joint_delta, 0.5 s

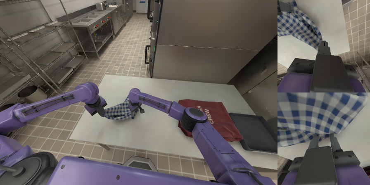R joints 68 -1 91 66 -79 -98 45, 482 90 22, -3 2 -100, 79 -61 -3, 42. L joints 69 81 109 137 -58 -110 -34, 358 271 172, 0 -1 -100, -83 56 0, 2. Torso joints 829. Base. Head 8 50. Camera 127 11 691, 64 9 -77, 14 -99 0

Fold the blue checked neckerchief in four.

R524505517539524440370500 L500499500499500499500498 B500500500
